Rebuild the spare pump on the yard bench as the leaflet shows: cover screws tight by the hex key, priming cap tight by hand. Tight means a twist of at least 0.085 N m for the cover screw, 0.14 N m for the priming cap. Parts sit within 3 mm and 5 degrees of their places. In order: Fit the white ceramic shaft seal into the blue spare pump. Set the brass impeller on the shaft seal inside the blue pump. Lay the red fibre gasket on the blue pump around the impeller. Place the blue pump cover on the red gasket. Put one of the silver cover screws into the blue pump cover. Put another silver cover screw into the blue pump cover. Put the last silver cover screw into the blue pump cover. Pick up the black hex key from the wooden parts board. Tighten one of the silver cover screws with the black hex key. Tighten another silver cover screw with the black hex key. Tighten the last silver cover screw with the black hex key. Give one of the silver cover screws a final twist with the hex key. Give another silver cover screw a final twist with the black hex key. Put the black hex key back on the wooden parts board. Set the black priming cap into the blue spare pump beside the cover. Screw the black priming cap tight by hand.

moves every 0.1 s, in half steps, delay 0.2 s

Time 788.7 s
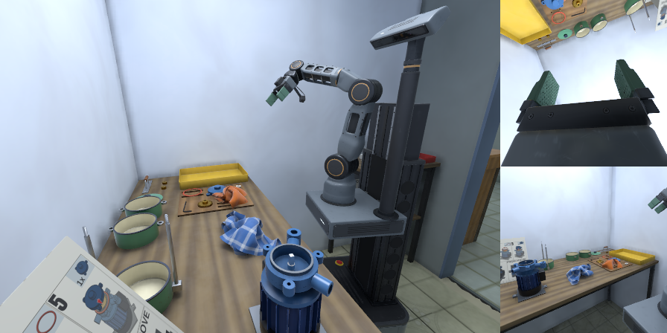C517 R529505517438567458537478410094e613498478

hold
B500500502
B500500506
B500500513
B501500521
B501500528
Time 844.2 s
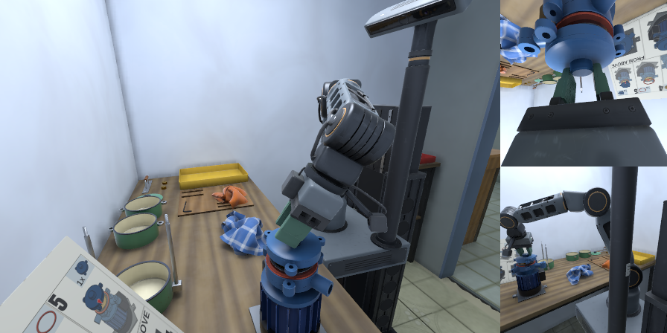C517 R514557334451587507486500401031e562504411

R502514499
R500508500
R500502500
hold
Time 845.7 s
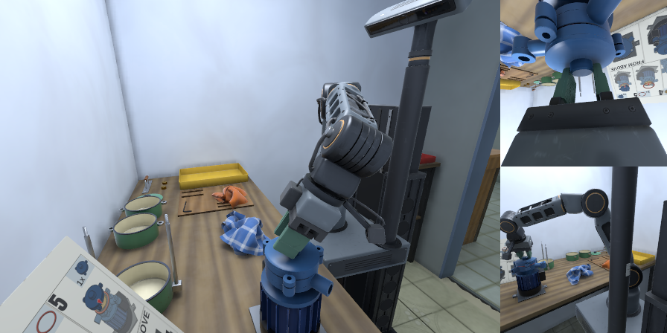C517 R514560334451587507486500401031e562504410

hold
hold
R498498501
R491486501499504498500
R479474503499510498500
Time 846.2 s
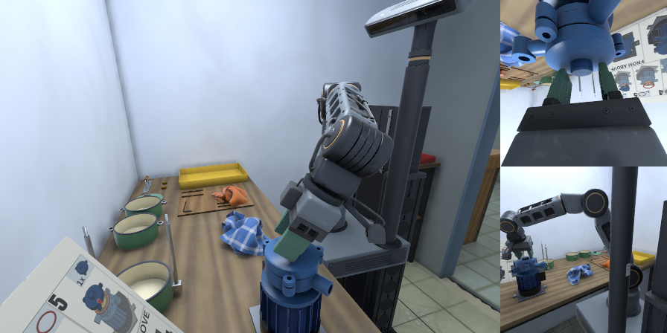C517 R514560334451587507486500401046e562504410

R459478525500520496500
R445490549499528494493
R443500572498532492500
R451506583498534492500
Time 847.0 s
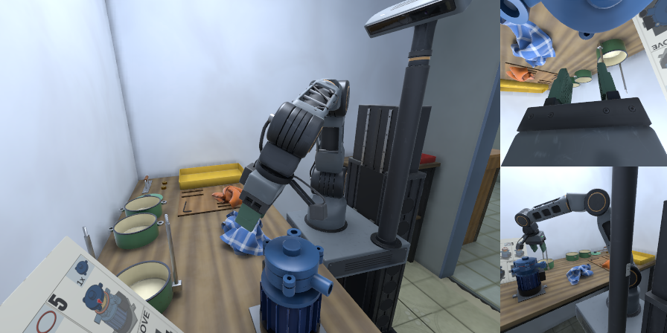C517 R497558355464591519451499413039e557501419

R469516593496536493493
R472516594497536495500
R474516593497536495500
R475516592494536494500
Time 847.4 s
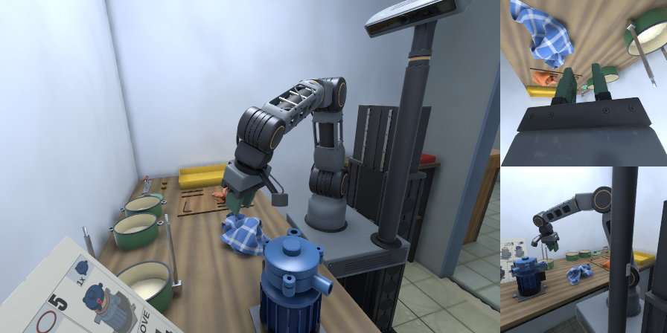C517 R491562375474594524430499429025e558499427

R476518593492536495500
R478518592493536497500
R478520592495536496500
R478522592493534497500
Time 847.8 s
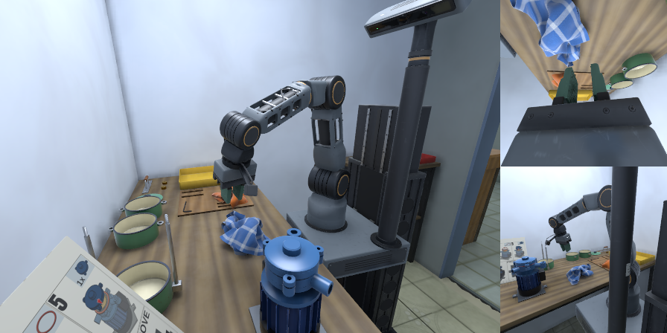C517 R486566396485596525413499450025e559498433

R481522593493534497500
R484520594493536497500
R483522592493536500500
R483522592493536500500
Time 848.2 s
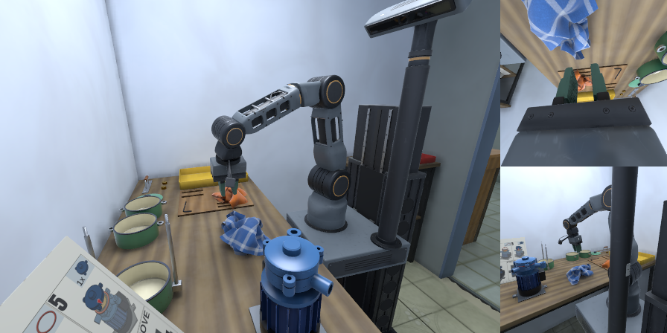C517 R482570416494597523403500475025e559498437

R484524591493536500500
R484526591493536500500
R486526594494536501500
R488526593494534501500
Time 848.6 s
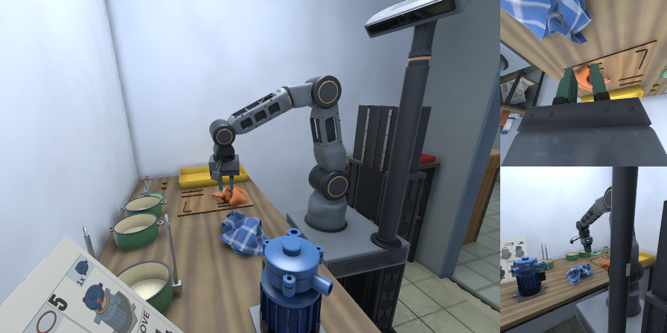C517 R479575435500598517400500502025e556498440

R490528592492534502500
R491530589492534502500
R493532590494536501500
R496534591495536503500
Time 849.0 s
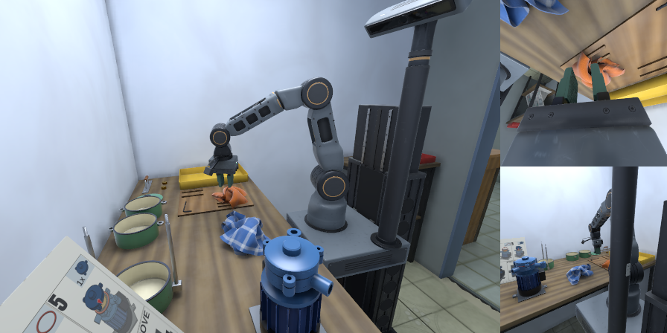C517 R476581455503599511404500528025e551499444

R499536589493536504500
R506538587493536504500
R511542582496534505500
R518546573496532505500
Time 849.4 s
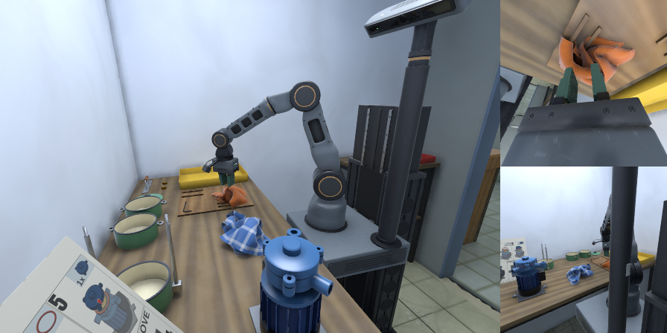C517 R476589475503600504415500553025e546501451

R524544551496526505500
R523538531498518504500
R514520512501510502500
hold
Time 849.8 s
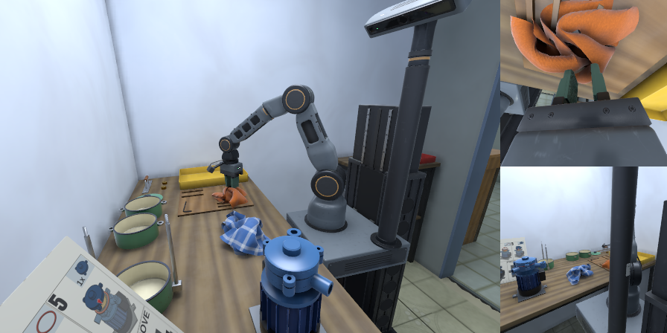C517 R480598488500600500428500570025e544503456

R500500500500500500500
hold
hold
hold
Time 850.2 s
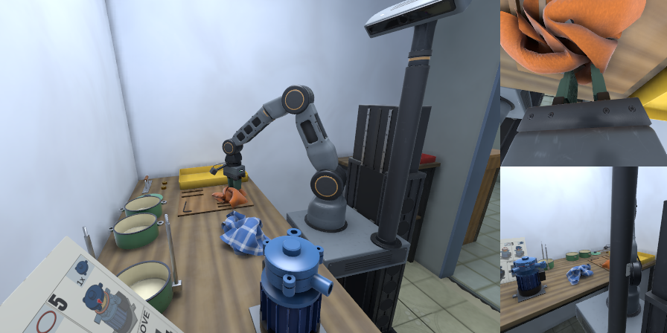C517 R482600489500600500430500572025e543503457

R500510500
R500518500
R500520500
R500514500
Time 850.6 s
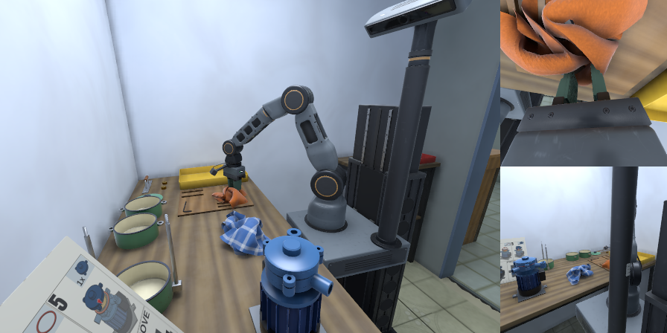C517 R482602489500600500430500572025e543504457

R500508500
hold
hold
R500500500500500500495
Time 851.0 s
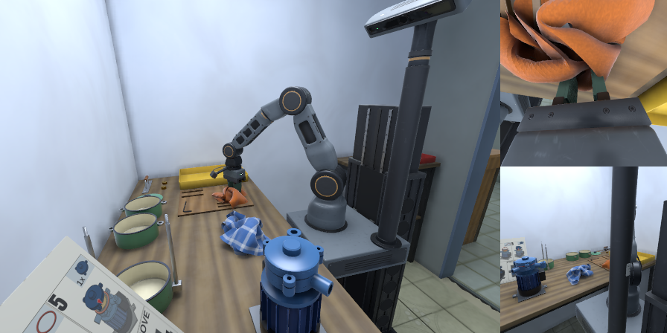C517 R482604489500600500430500572025e542504458

hold
R500500500500500500495
hold
R500500500500500500495
hold
R500500500500500500495
